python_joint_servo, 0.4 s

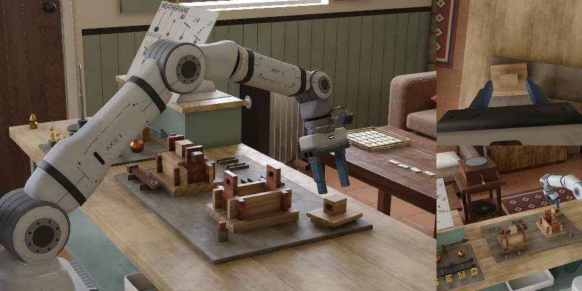R joints -8 45 64 -21 70 93, 742 21 96, 7 -33 -94, -98 -21 0, 64. Torso joints 330. Camera -200 -1223 646, 44 85 -29, 89 -46 0
arm.servo_j([-0.141, 0.789, 1.123, -0.368, 1.226, 1.623])
arm.gripper.move(0.064)
torso.move(0.330)

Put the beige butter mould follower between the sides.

arm.servo_j([-0.141, 0.792, 1.133, -0.372, 1.209, 1.630])
